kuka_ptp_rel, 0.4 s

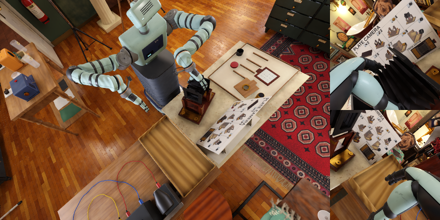R joints 63 119 -34 126 -96 64 -167, 459 -341 291, 0 0 -100, 98 17 0, 81, tips 13 -10 103, 18 89 104, 3 90 105. L joints 115 35 -72 88 106 -116 131, 585 -14 270, -1 -5 -100, -96 -27 2, 81, tips 18 15 102, 18 -94 102, 3 -91 105. Torso joints 145. Base. Camera 940 -363 1037, -43 12 -89, 63 75 -20

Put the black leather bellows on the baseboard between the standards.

L: PTP_REL {A1 -1.44, A2 0.32, A3 0.18, A4 0.94, A5 -1.75, A6 1.41, A7 -0.59}
L: GRIP(79.1)
